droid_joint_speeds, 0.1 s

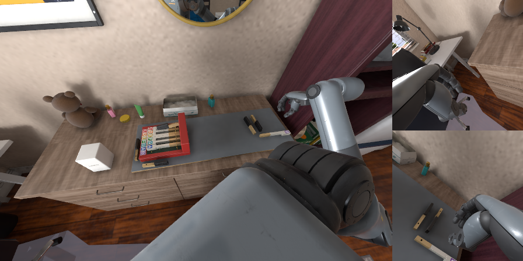R joints -39 31 62 124 59 -79 -3, 215 -679 203, 1 -1 -100, 88 -47 1, 23, tips 17 27 124, 25 67 125, 6 67 125, -13 40 67. L joints -36 72 17 127 40 -58 56, 438 454 176, 2 -1 -100, -90 -43 -1, 23, tips 17 -27 124, 25 -67 125, 6 -67 125, -14 -68 121. Torso joints 698. Base. Head -38 52. Camera 109 -81 648, 49 -36 -79, -61 -79 -2

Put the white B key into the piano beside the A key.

[0.02, -0.18, -0.21, -0.23, -0.14, 0.30, -0.26, 0.77, 0.000, 0.000, 0.000, 0.000, 0.000, 0.000, 0.000, 0.000, 0.000, 0.000, 0.000, 0.000, 0.00, 0.00, 0.00, 0.00, 0.00, 0.00, 0.00, 0.76, 0.000, 0.000, 0.000, 0.000, 0.000, 0.000, 0.000, 0.000, 0.000, 0.000, 0.000, 0.000, 0.000, 0.000, 0.000, 0.00, 0.00, 0.00]
